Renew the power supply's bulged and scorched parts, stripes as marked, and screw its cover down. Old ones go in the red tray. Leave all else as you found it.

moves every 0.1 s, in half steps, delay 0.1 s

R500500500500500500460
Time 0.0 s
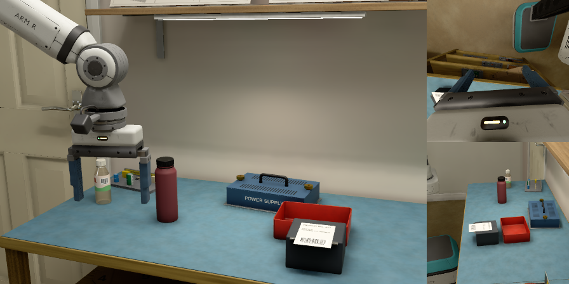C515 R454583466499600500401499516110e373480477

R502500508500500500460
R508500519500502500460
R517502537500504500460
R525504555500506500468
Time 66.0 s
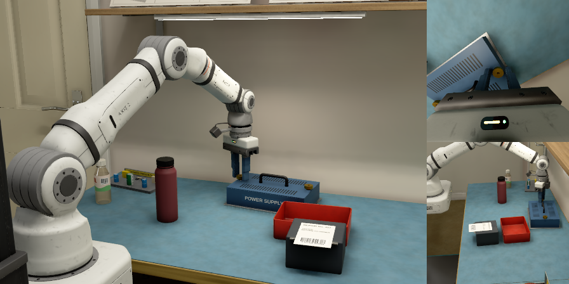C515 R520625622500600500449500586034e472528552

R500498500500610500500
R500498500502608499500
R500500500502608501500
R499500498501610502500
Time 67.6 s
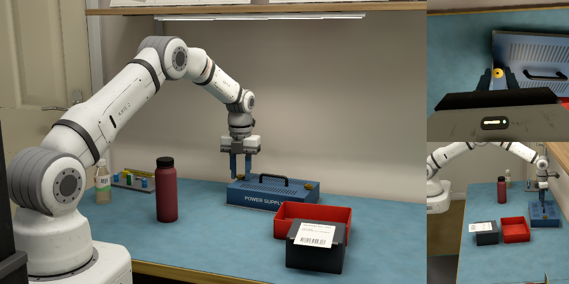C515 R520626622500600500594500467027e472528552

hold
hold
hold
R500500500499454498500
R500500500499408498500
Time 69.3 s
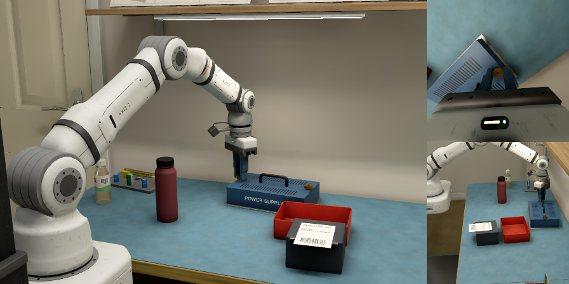C515 R520625622500600500444500583024e472528552

R499498498499392498500
R499498498499392498500
R499498498498392499500
R499498498499392498500
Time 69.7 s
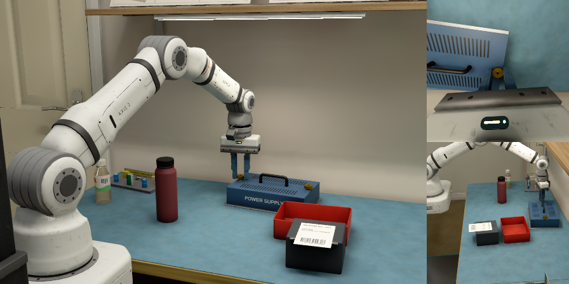C515 R519625623499600501401499516024e472528552

R501498498499390498500
R501498498499390496500
R501498498499392496500
R501498498499392498500
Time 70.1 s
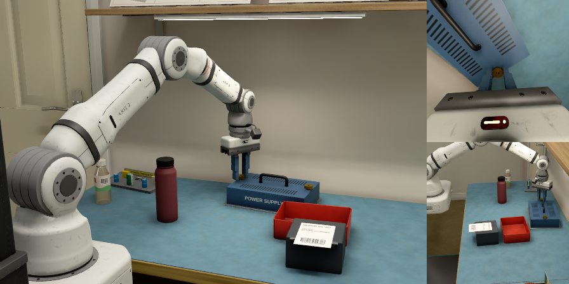C515 R519625623499600500421499439024e472528552

R501498498499390498500
R501498498501390498500
R501498498501392498500
R502498499499392498500
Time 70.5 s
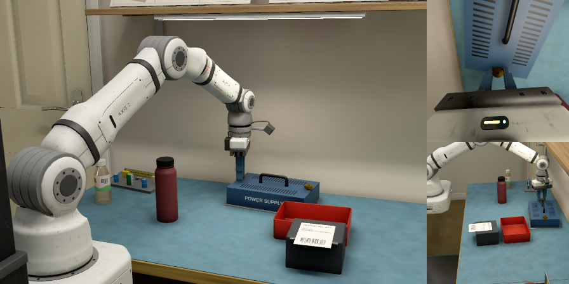C515 R519625622499600500492500400024e472528552

R502498499499392498500
R502498499501398498510
R502498499501436498500
hold
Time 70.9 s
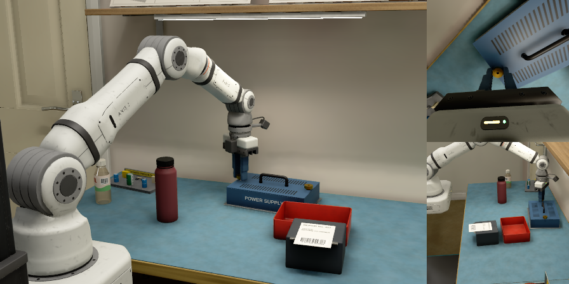C515 R519625622500600500562500422024e472528552

R502498499500496500500
hold
hold
R498500501499510498500
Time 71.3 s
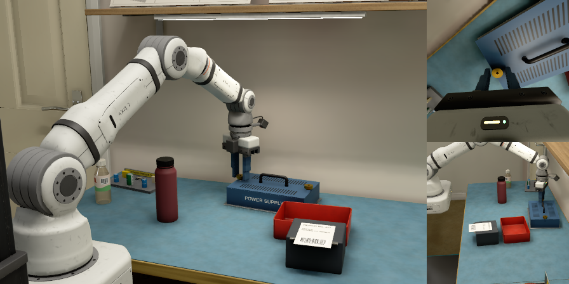C515 R520625622500600500566500425034e472528552

R498500501500546500500
R500500500501586502500
R502500499500606500500
R500500500500608500500
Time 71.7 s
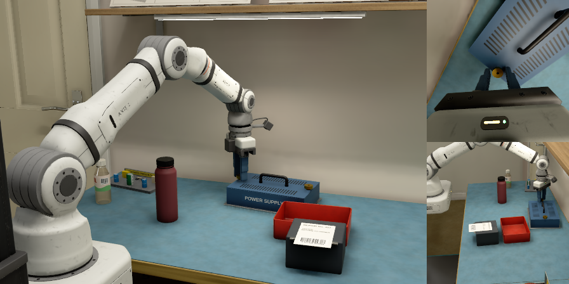C515 R520625622500600500527500404034e472528552

R498498501502608499500
R499498498501610502500
R499500498501610502500
R500502500500608500500
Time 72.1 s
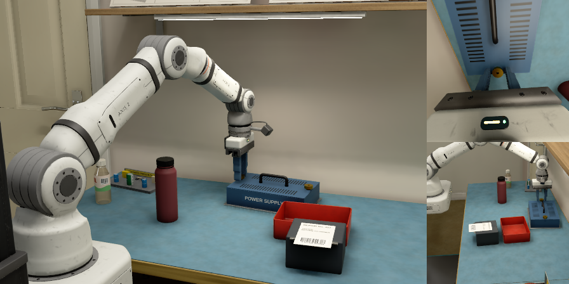C515 R519625622500600500448500415034e472528552

R500498500500608500500
R500498500501610502500
R500500500501610502500
R500500500500608500500
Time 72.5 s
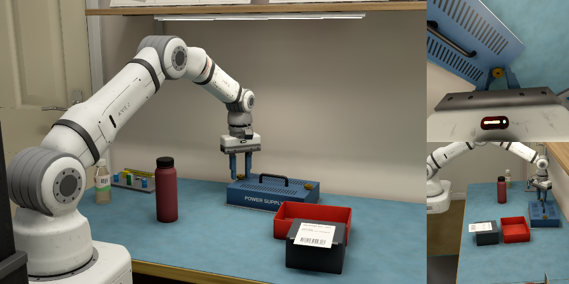C515 R520625622500600500402500481034e472528552

R500498500500608500500
R500498500502608501500
R499500498502608501500
R499500498501610502500
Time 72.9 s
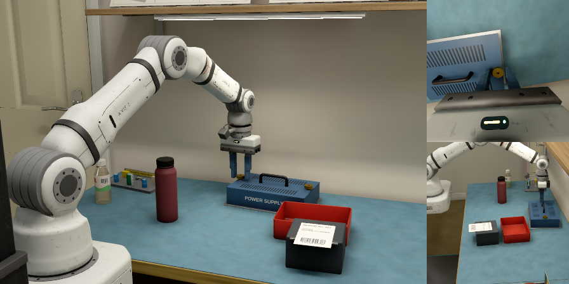C515 R520625622500600500419500558034e472528552

R500500500501610502500
R500500500500608500500
R500500500500608500500
R500500500501608502500
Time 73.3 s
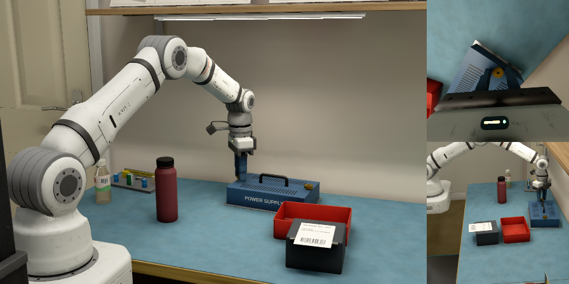C515 R520625622500600500488500599034e472528552

R500500500501608502500
R500498500500610500500
R498498501500610500500
R500498500502608501500
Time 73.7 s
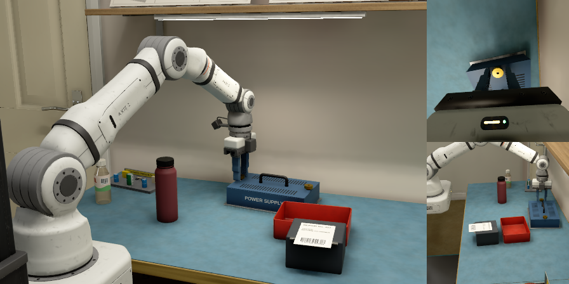C515 R519625622500600500565500576034e472528552

R501500498502608501500
R499500498500610500500
R498500501500610500500
R500500500500600500500
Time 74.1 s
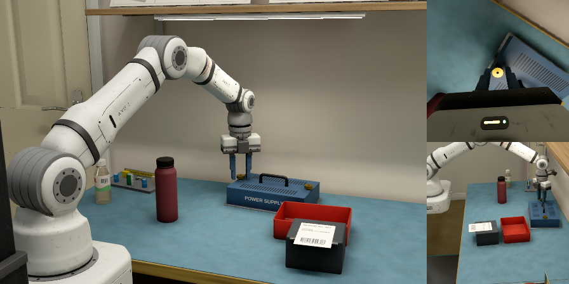C515 R519625622500600500600500504034e472528552

R502498499500562500500
R500498500500522500500
hold
R500500500500500500466
